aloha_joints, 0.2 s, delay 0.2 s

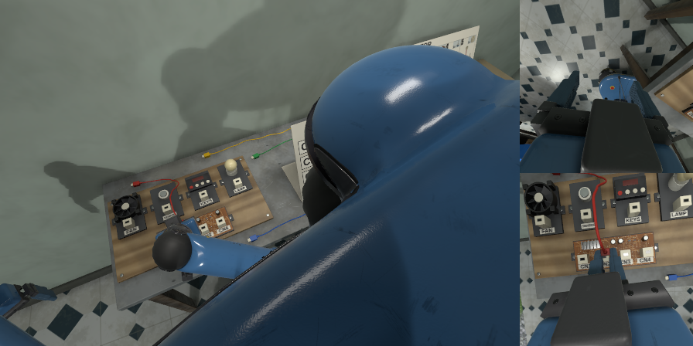R joints -39 -10 128 -31 -101 49, 405 -102 120, 50 -25 -83, -38 -92 5, 15. L joints 9 19 95 0 -114 -9, 530 287 91, 0 0 -100, 0 -100 0, 94. Torso joints 686. Base. Head -49 58. Camera 76 -52 798, 35 -41 -84, -75 -66 0
[0.157, 0.326, 1.666, -0.001, -1.992, -0.158, 1.00, -0.674, -0.169, 2.235, -0.547, -1.759, 0.857, 0.16, 0.686, 0.000, 0.000, 0.000, -0.854, 1.004]

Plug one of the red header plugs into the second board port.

[0.158, 0.326, 1.666, 0.000, -1.992, -0.158, 1.00, -0.714, -0.204, 2.140, -0.549, -1.646, 1.026, 0.00, 0.686, 0.000, 0.000, 0.000, -0.853, 1.004]
